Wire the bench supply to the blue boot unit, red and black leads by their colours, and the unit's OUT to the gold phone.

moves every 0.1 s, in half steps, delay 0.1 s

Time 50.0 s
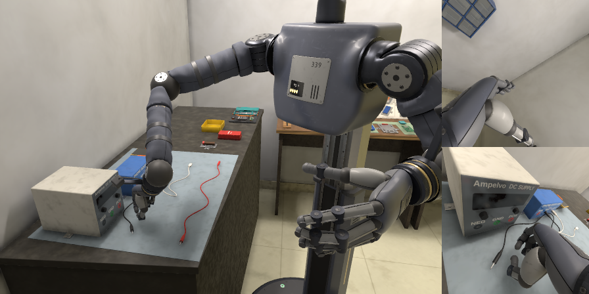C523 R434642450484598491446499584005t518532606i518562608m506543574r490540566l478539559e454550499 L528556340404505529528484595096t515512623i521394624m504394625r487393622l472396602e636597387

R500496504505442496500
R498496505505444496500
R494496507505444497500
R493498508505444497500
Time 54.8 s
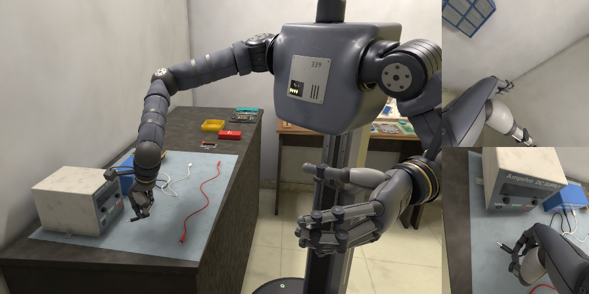C523 R441638439513595471449532580000t517538607i519552608m506544569r490541561l478540555e455552505 L528556340404505529528484595096t515512623i521394624m504394625r487393622l472396602e636597387

R524514486485558496500t502512493i503489492
R524516486484556499500
R525518488484556499500t502513492i502488491m500500499l500501499
R524514489486552498500
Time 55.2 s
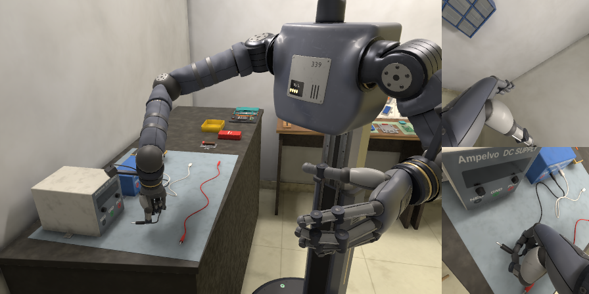C523 R445641436501591459483541590000t517538607i519552608m506544569r490542561l478540555e456555505 L528556340404505529528484595096t515512623i521394624m504394625r487393622l472396602e636597387

R522512490488546499500t502514492i503487491
R516510492491536500500
R510506493493524499500t502515491i503486490m500500499r499500499
Rt502516490i503485489l501500499
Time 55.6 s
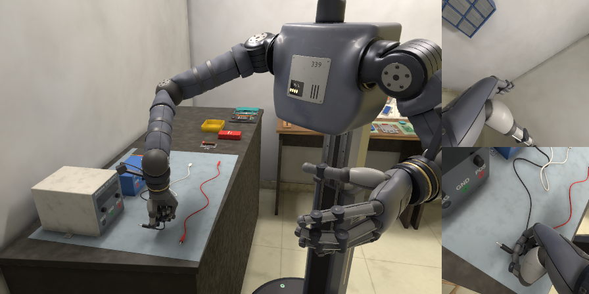C523 R449644433485587452516550585000t517538607i519552608m506544568r490542560l478541554e457560505 L528556340404505529528484595096t515512623i521394624m504394625r487393622l472396602e636597387

hold
R498500501500500500500t503517489i504484488m500500499r500500499
hold
R496500502t503518488i504483487
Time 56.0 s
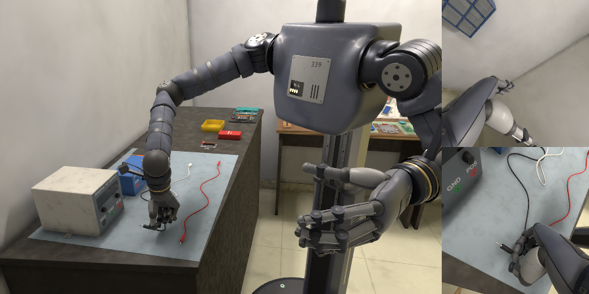C523 R449644433484586452519550584000t517538607i519552608m506544567r490541559l479541554e457560505 L528556340404505529528484595096t515512623i521394624m504394625r487393622l472396602e636597387

R478498506
R456498510t503519487i504482486m500501499r500501499l500500499
R438498514
R428498516500498500500t503520486i504481485
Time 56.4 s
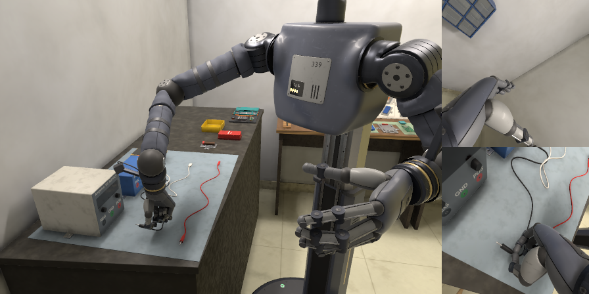C523 R443644435485586452519550585000t517538607i519552608m506544566r490542559l478541553e457559506 L528556340404505529528484595096t515512623i521394624m504394625r487393622l472396602e636597387

R428498516499498498500
R434498515t503521485i504480484m500500499r500500499
R450498512
R466498507t504522484i505479483l500501499
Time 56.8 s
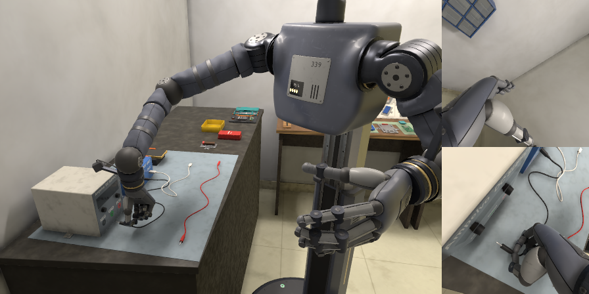C523 R428644438486586452519550584000t517538607i519552609m506545565r490542558l478541553e456558506 L528556340404505529528484595096t515512623i521394624m504394625r487393622l472396602e636597387

R474500506
R476500505t504523483i505479482m500500499r500501499
R476500505
R478498506t504524482i506478481
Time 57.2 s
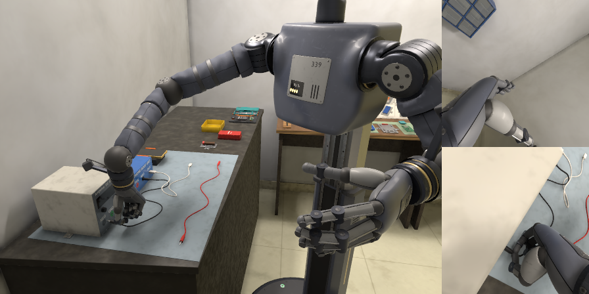C523 R422644439486586452519550584000t517538607i519552609m507545564r490542557l478542552e456558505 L528556340404505529528484595096t515512623i521394624m504394625r487393622l472396602e636597387

R478498506
R468498508t505525482i506477480m500500499r500500499l500500499
R461498512
R456498514
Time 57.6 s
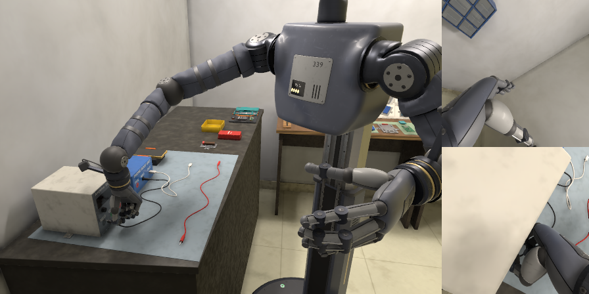C523 R420644439487586452518550585000t515539607i519553610m507545563r490543556l478542551e457558503 L529556340404504529528484595096t515512623i521394624m504394625r487393622l472396602e636597387

R458496515t507525481i507475477
R461494516 L488500503
R486500507
Rt512519488i505483483 L502500499
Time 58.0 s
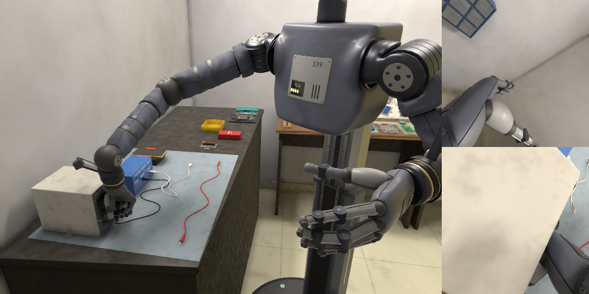C523 R414644442485586452518550584000t509545603i520546607m507545563r490543556l478542551e457558504 L527556340404505529528484595096t515512623i521394624m504394625r487393622l472396602e635597386

R505496496t511515492i504486487
R505496496t510511495i503489490m500501499r499501499
Rt509507497i502492492
R498502501t509504499i501494495m500500501r499500500
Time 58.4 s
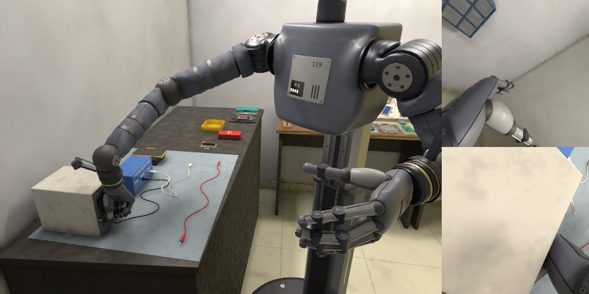C523 R415643441485586452518550584000t509545603i520546607m507545562r490543556l478542551e457558503 L528556340404505529528484595096t515512623i521394624m504394625r487393622l472396602e636597387

R499502503t509501501i501497497m500499503r500499502l501500502 L496500502
R511500499m500499504r500498504l501499503
R524500495
R532500494m500500503l501499502
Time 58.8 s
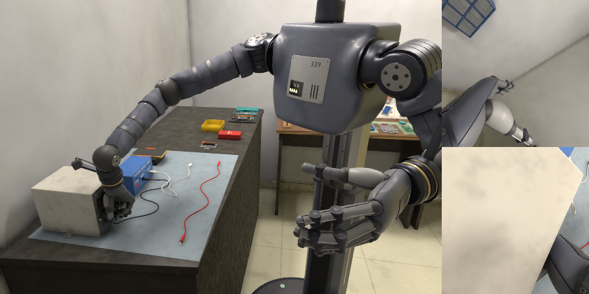C523 R416643441486586452518550584000t509545604i520546608m507544565r490542558l478541553e457558504 L528556340404505529528484595096t515512623i521394624m504394625r487393622l472396602e636597387

R535500495m500500503r500500502l501499502
R540500492
R549500490
R564500485t508502500i501497496
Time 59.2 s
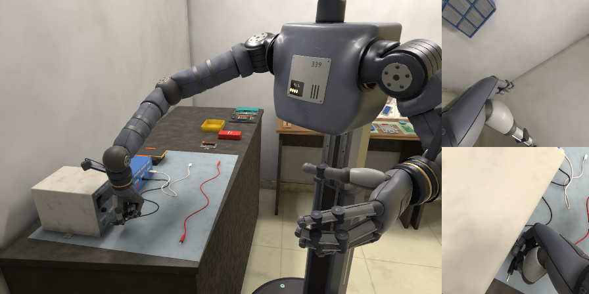C523 R424643439486586452518550584000t510545603i520546607m507544568r490542561l479540555e456558506 L528556340404505529528484595096t515512623i521394624m504394625r487393622l472396602e636597387

R582502481
R587502479501500502500t508503500i501496496m500500499r500500499l500501499
R582502481
R564500485t508504499i501495495m500500498r500500498
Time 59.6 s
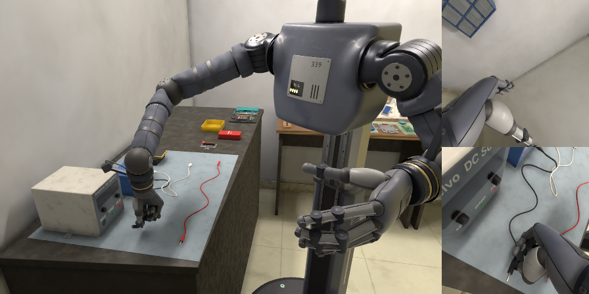C523 R442644435485586452518550585000t510546603i520546607m507544568r490542560l478540555e457560506 L528556340404505529528484595096t515512623i521394624m504394625r487393622l472396602e636597387

R542500491t508505498i501494494l500500499
R522500494
Rt508506498i502493494m500500498r500501499l500500499
R502500499t508506497r500501498l501501499
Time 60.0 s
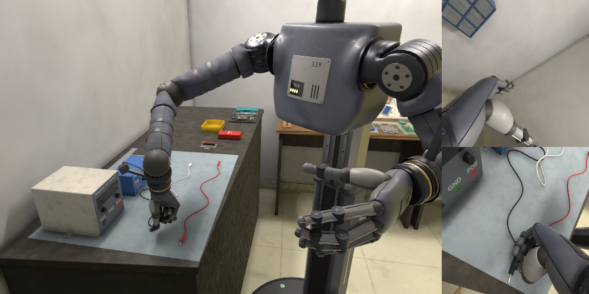C523 R450644433485586452518550585000t511546603i520546607m507544566r490542559l478540554e457560505 L528556340404505529528484595096t515512623i521394624m504394625r487393622l472396602e636597387

Rt508507497i502492493l501501498
R500500500t508508496m500501499
R496500502508500498500i502491492m500501498r500500499
R490502502518500496500l500500499
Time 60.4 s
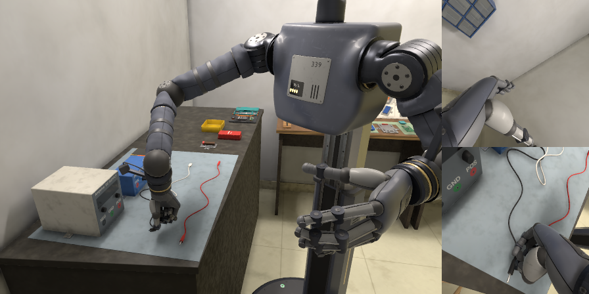C523 R450644433485587453518549585000t510546604i520546607m507545564r490543557l479541552e458560504 L528556340404505529528484595096t515512623i521394624m504394625r487393622l472396602e636597387

R482506504529500495500r500501499 L500500500
R475512507539500493500t508508496
R473512508544502490500t508510495i502493494
R477510507540502492500
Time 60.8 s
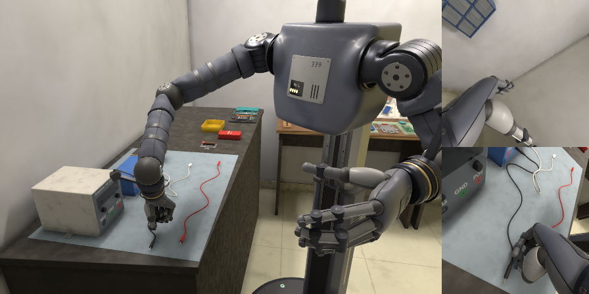C523 R446646435489595471520531593000t511547603i521542604m507545563r490543556l478541551e459561495 L528556340404505529528484595096t515512623i521394624m504394625r487393622l472396602e636597387

R487504501522500496500t506495503i498508504m500499502r500499501l500500501
R496502502t506495503m500499505r500498504l501499504
R499500503501500502500t506496503m499499507r500498506l501498506
Rm499499507r500498506l501498506
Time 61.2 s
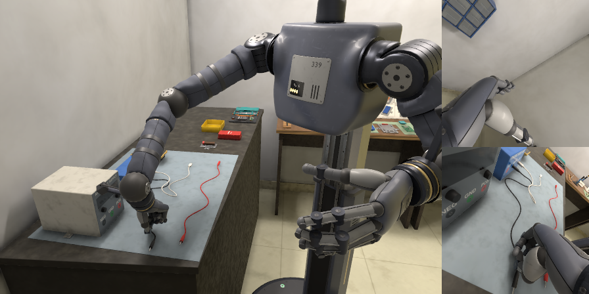C523 R443647436493599489521512597000t511545604i520545605m507544566r490542559l478541553e463562483 L528556340404505529528484595096t515512623i521394624m504394625r487393622l472396602e636597387

Rt506497502i500506502m500500506r500499505
Rt506496502i500507503m500500504l500500503
Rt505495502r500500502
Ri500507503m500500501l500500501
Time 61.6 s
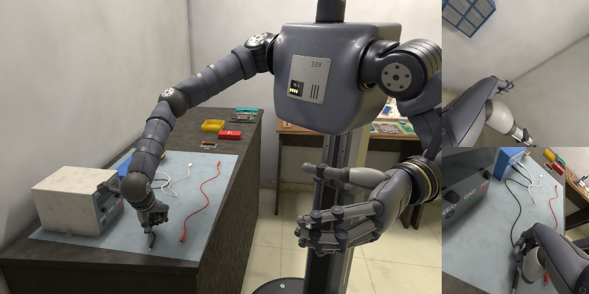C523 R443647436492599490521512597000t511546604i520546605m506543573r490540565l479539559e463562483 L528556340404505529528484595096t515512623i521394624m504394625r487393622l472396602e636597387

Rm500500501r500500501
Rt504494502i500507503
Ri501507503
hold
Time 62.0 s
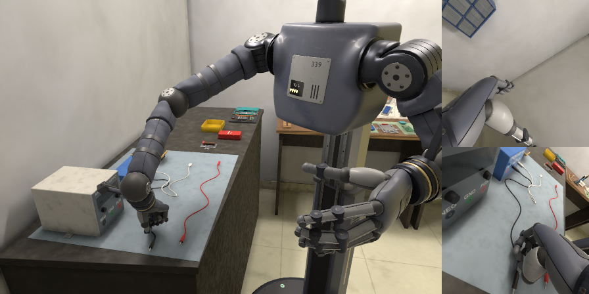C523 R443647436492599489521512597000t511544604i521549606m506543574r490540566l479539559e463562483 L528556340404505529528484595096t515512623i521394624m504394625r487393622l472396602e636597387

Rt503501499i502500499m500500498r500500499l500500499
R501488502500496500500t503512492i502489492m500500497r500500497l500500498
R501470502500490500500t504519487i502482487r500500498l501500498
R502472499503474501500t503514491i503486490
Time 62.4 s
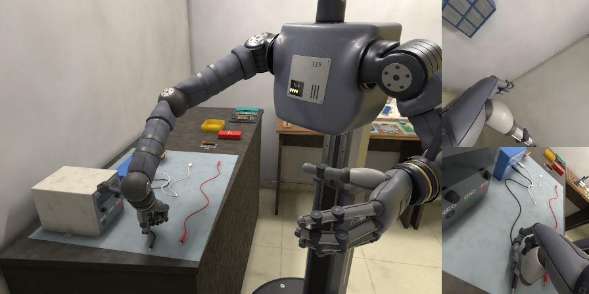C523 R444645436492599489519512597000t515542604i519552606m506544572r490540564l478539558e461560484 L528556340404505529528484595096t515512623i521394624m504394625r487393622l472396602e636597387

R505486496504456503500t502505497i503496497m500500501r500500501l501500501
R506496495504446503500t501494501i501506501m500500502r500500502l500500502
R505498497504440503500t501493502i501508502m500500503
R505498497505438502500t500491502i498509503r500500502
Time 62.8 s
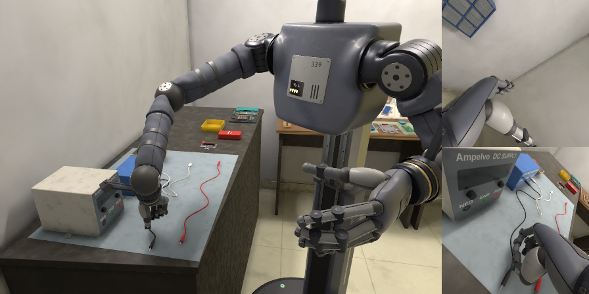C523 R445642436494599489485510598000t516541604i522554606m506543573r490540565l479539559e460557486 L528556340404505529528484595096t515512623i521394624m504394625r487393622l472396602e636597387

R505496497505440502500i499505501
R507498497504440503500t501497500i499502500
R506496495504438503500i499501500
R506496495504440503500
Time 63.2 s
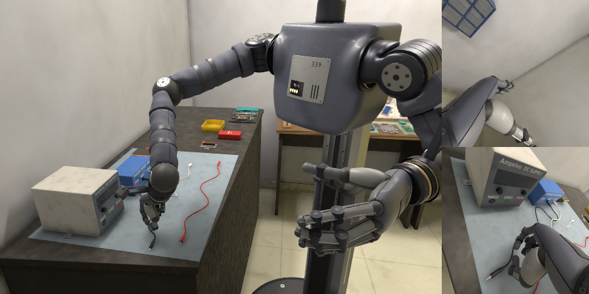C523 R446642435497600490441506581003t516533606i520560608m506543574r490540566l479539559e458553488 L528556340404505529528484595096t515512623i521394624m504394625r487393622l472396602e636597387

R506496495504440503500t501499501i499501500
R505498497504440503500
R505498497504440503500i499501500
R507498497504442503500
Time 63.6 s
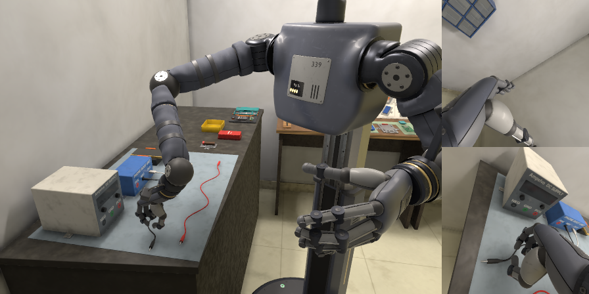C523 R447641434499600493411502546005t517533606i519561608m506543574r490540566l479539559e455548492 L528556340404505529528484595096t515512623i521394624m504394625r487393622l472396602e636597387

R505496497504446503500i499500500
R505498497503458501500
R504498498501472502500
R502500499500486500500
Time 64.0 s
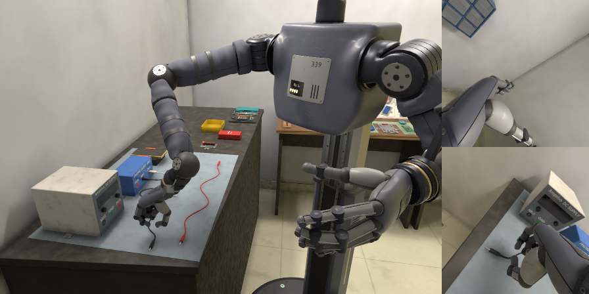C523 R448641434500600495401500513005t517532607i518562608m506543574r490540566l479539559e454545495 L528556340404505529528484595096t515512623i521394624m504394625r487393622l472396602e636597387

R500500500500496500500
hold
hold
R499516494500504500500
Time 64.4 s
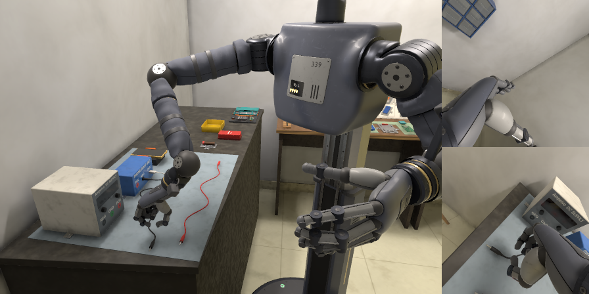C523 R449641433500600495400500507005t517532607i518562608m506543574r490540566l479539559e454545495 L528556340404505529528484595096t515512623i521394624m504394625r487393622l472396602e636597387

R499532487500506500500
R498538486499506498500
R497536488498506501500
R499532494
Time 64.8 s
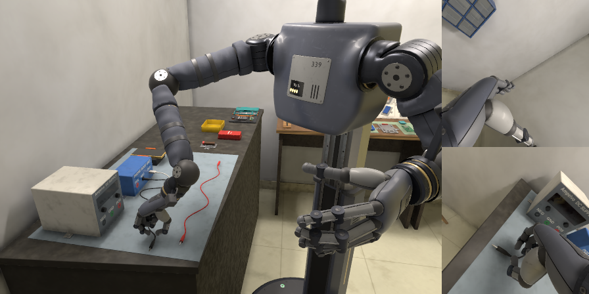C523 R448648431500600495401500511005t517532607i518562608m506543574r490540566l479539559e456550491 L528556340404505529528484595096t515512623i521394624m504394625r487393622l472396602e636597387

R500524500t500504500i500495500
R500512500t500505500
Ri501494500
Ri501494500
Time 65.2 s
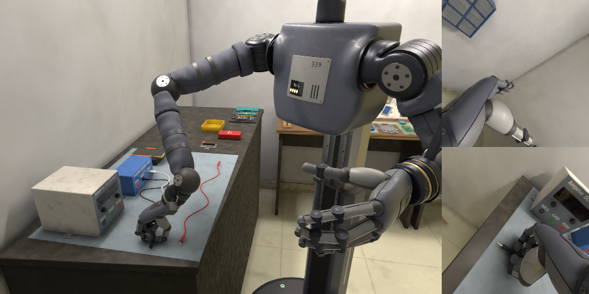C523 R448652430499600494401500511000t517536607i518557608m506543574r490540566l479539559e457553490 L528556340404505529528484595096t515512623i521394624m504394625r487393622l472396602e636597387

Ri501494500
Rt500497499i500498499
Rt501506495i501492494m500500499r500500498l500500499
Rt502516489i503485488m500500497r500500497l500500497
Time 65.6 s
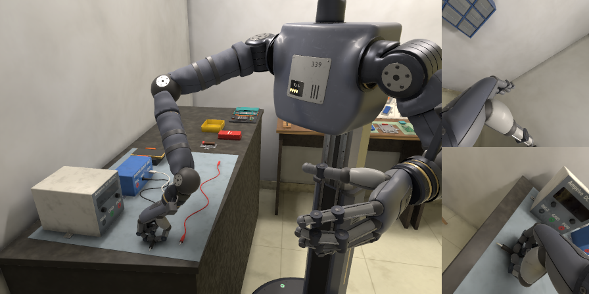C523 R448652430499600494401500511000t517536606i519553607m506543574r490540566l479539559e457553490 L528556340404505529528484595096t515512623i521394624m504394625r487393622l472396602e636597387

R501498502t503523484i505479483l501500497
R501480502t503522486i505480485m500500497r500500497
R498462501499504498500t504522485i505480484m500500497r500500497l501501498
R500462500497514495500t503523484i505479483m500500497l500500498
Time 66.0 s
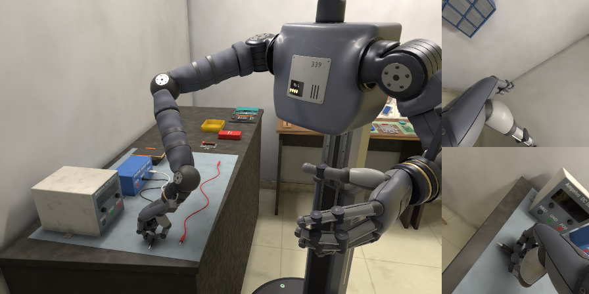C523 R448649431499600494401500512000t518538606i519551607m507543571r490540563l479539556e456552491 L528556340404505529528484595096t515512623i521394624m504394625r487393622l472396602e636597387

R501472502496528491500t503524484m500500497r500500497l500500498
R499484503494542487500i505478482m500500497r500500497l500500498
R497492504493550486500
R500496504491554485500t504524483m500500497r500501497l500501498
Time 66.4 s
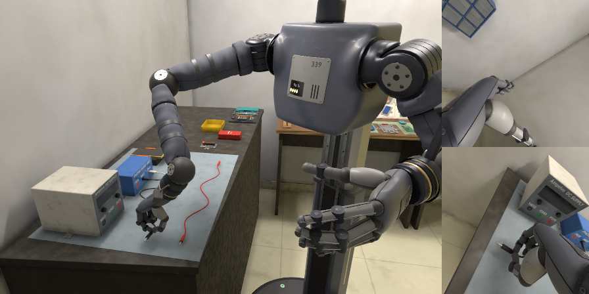C523 R448643431506599489409510540000t518538606i519552608m507544567r490540559l479540553e456550492 L528556340404505529528484595096t515512623i521394624m504394625r487393622l472396602e636597387

R501496506491556485500
R501496506490556487500
R501498506490556487500t504524482i506477480m500501498r499501499l500501499
R501500506488556488500
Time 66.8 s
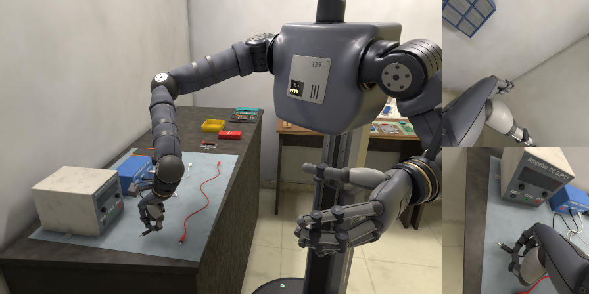C523 R449643432509597479432521570000t518538606i519552608m507544564r491541557l479541552e456552493 L528556340404505529528484595096t515512623i521394624m504394625r487393622l472396602e636597387

R503502505484556490500
R503504505483556492500r500502499l500501499
R503502505483554492500e500508518
R505504506483554492500
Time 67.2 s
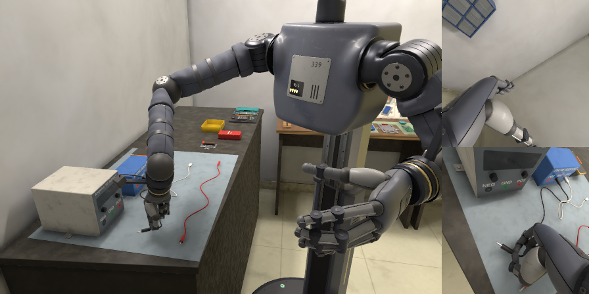C523 R449643432503593463473536589000t518538606i519552608m507545563r490543556l478542551e456556498 L528556340404505529528484595096t515512623i521394624m504394625r487393622l472396602e636597387

R504504505482554495500
R504506505483552497500
R504504505486546498500
R504504503490532498500
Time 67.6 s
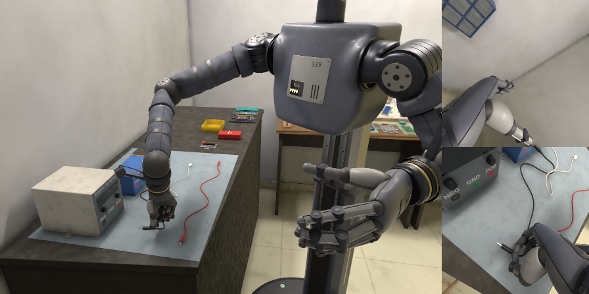C523 R449644433488588454510547587000t518538606i519552608m507545563r490543556l478542551e457558504 L528556340404505529528484595096t515512623i521394624m504394625r487393622l472396602e636597387

R501502502493520499500
R500500500496510500500
hold
hold
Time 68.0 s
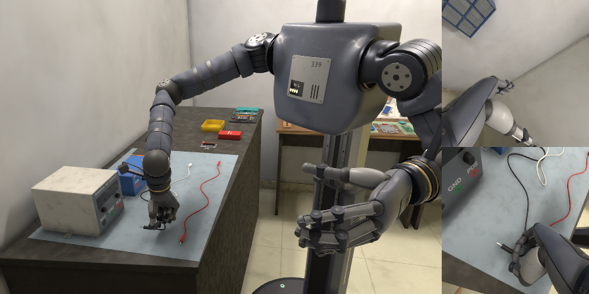C523 R449644433484586452518550584000t518538606i519552608m507545563r490543556l478542551e457559505 L528556340404505529528484595096t515512623i521394624m504394625r487393622l472396602e636597387

R500500500500500500500
R496500502
R480500505
R459500511
R442498514
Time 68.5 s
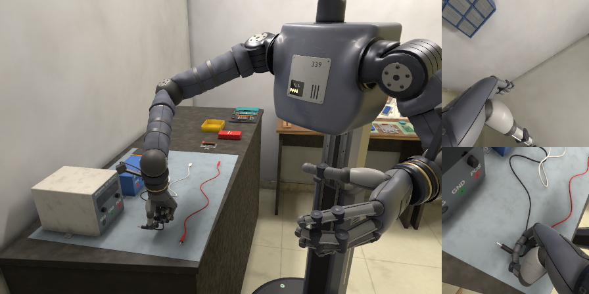C523 R445644434484586452518550584000t518538606i519552608m507545563r490543556l478542551e457559506 L528556340404505529528484595096t515512623i521394624m504394625r487393622l472396602e636597387

R436498515502500499500
R444498513
R461498507
R480500505
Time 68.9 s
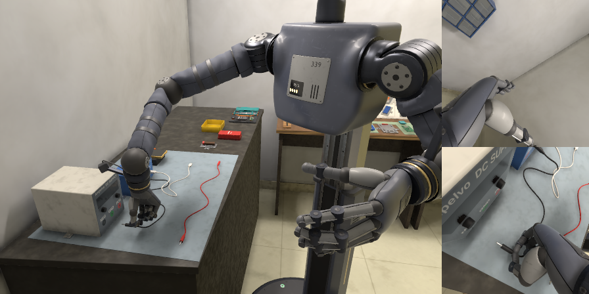C523 R433644437485587453519550585000t518538606i519552608m507545563r490543556l478542551e456558506 L528556340404505529528484595096t515512623i521394624m504394625r487393622l472396602e636597387

R494500501
hold
hold
R482498504501500502500
R462498509
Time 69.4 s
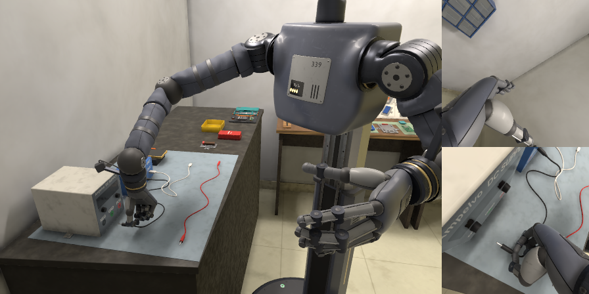C523 R432644437485587453518550585000t518538606i519552608m507545563r490543556l478542551e456557506 L528556340404505529528484595096t515512623i521394624m504394625r487393622l472396602e636597387

R461498507498500501500
R469500506
R477500507
R478500506
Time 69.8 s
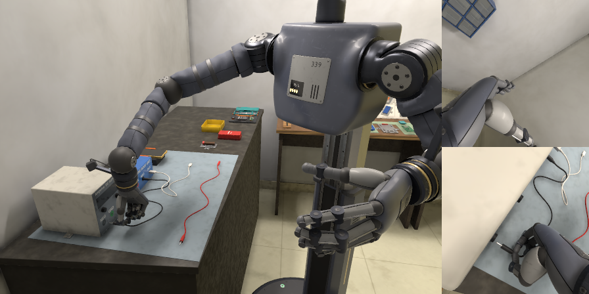C523 R424644439484586452518550585000t518538606i519552608m507545563r490543556l478542551e456557505 L528556340404505529528484595096t515512623i521394624m504394625r487393622l472396602e636597387

R480500505
R482500504
hold
hold
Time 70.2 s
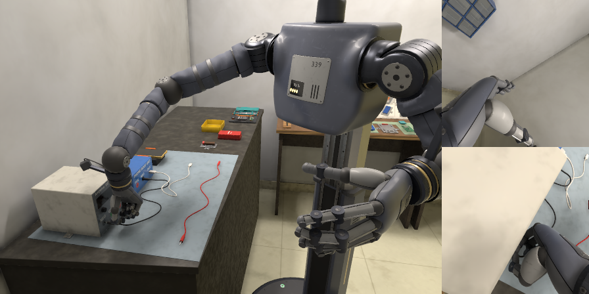C523 R420644440484586452518550585000t517538606i519552608m507545563r490543556l478542551e456557504 L528556340404505529528484595096t515512623i521394624m504394625r487393622l472396602e636597387

R498498501
hold
hold
R492500502
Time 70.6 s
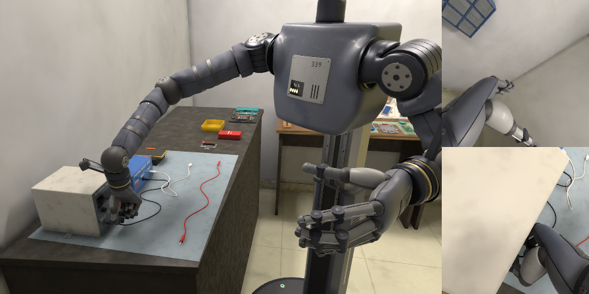C523 R420644440484586452518550585000t518538606i519552608m507545563r490543556l478542551e456557504 L528556340404505529528484595096t515512623i521394624m504394625r487393622l472396602e636597387

R484500503
R480498505
R478498506501500502500
R474498506
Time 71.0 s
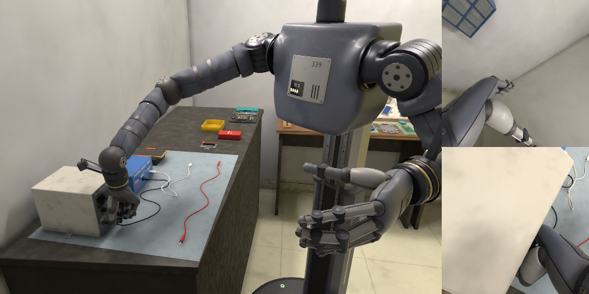C523 R418644440485586452518550585000t517538606i519552608m507545563r490543556l478542551e456557503 L528556340404505529528484595096t515512623i521394624m504394625r487393622l472396602e636597387

R472500506
hold
R477498507
hold
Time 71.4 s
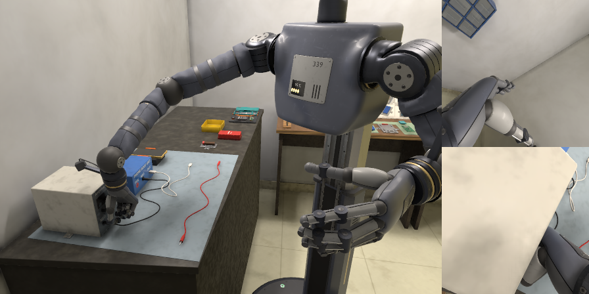C523 R417644440484587452518550585000t516539606i519552609m507545563r490543556l478542551e457558502 L529556340404504529528484595096t515512623i521394624m504394625r487393622l472396602e636597387

hold
R490498502
R500498500500500500500i506477480
R502500499t504517488i504483486m500500502r500499502l501499502
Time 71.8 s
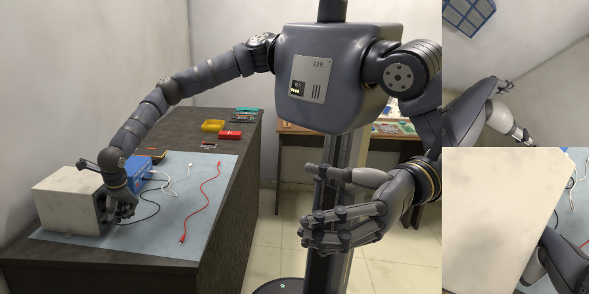C523 R417644440484587453518550585000t517539606i519552608m507545563r490543556l478542551e456557503 L528556340404505529528484595096t515512623i521394624m504394625r487393622l472396602e636597387

Rt502505496i501498495m500500504r500499504l501499503
Rt501495501i499508499m500499510r500496507l501498507
R500498500t501493502i499510500r500498508l500499504
Rt500491502i498510500
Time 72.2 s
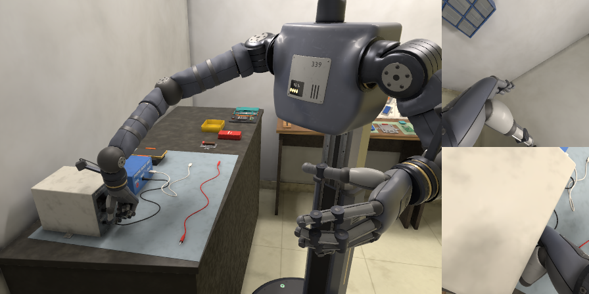C523 R417644440484587452518550585000t518536607i518558607m507543572r490540563l479540556e456557503 L528556340404505529528484595096t515512623i521394624m504394625r487393622l472396602e636597387

Rt500496500i499504501l500500502
Rm499500501
R503496501t500501499r500500501
R514482507503498501500i500499500
